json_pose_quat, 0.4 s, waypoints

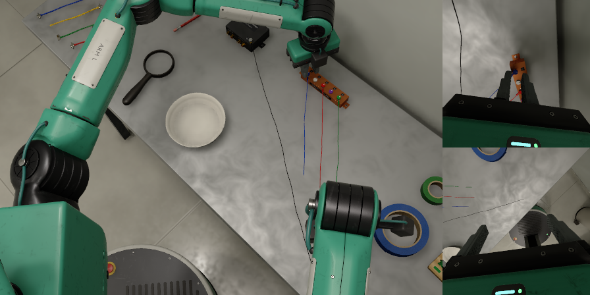R 572 79 226, 0 0 -100, 0 -100 0, 110. L 622 534 48, 0 -1 -100, 96 26 0, 19. Camera 455 -77 1062, -6 39 -92, 99 -8 -10
{"right": {"position": [0.572, 0.079, 0.226], "rotation": [0.001, 1.000, 0.000, -0.001], "gripper": 0.110}, "left": {"position": [0.622, 0.534, 0.048], "rotation": [0.003, 0.607, 0.795, -0.001], "gripper": 0.019}}

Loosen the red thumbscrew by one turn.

{"right": {"position": [0.573, 0.079, 0.226], "rotation": [0.000, 1.000, 0.000, -0.001]}, "left": {"position": [0.633, 0.519, 0.049], "rotation": [0.002, 0.900, 0.436, -0.001]}}
